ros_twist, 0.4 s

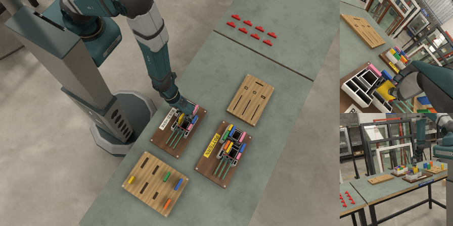R 36 -469 987, -7 1 -100, 2 -100 -1, 6, tips 16 35 124, 22 56 126, 4 56 125. Base. Camera -295 -582 1960, 29 16 -94, 53 -85 2

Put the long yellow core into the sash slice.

twist: {linear: {x: -0.010, y: -0.002, z: -0.027}, angular: {x: 0.00, y: 0.00, z: 0.00}}
gripper: {position: 0.000}
thumb: {thumb_x: 0.000, thumb_y: 0.000, thumb_z: 0.000}
index: {index_x: 0.000, index_y: 0.000, index_z: 0.000}
middle: {middle_x: 0.000, middle_y: 0.000, middle_z: 0.000}
cmd_vel: {linear: {x: 0.000, y: 0.000}, angular: {z: 0.000}}
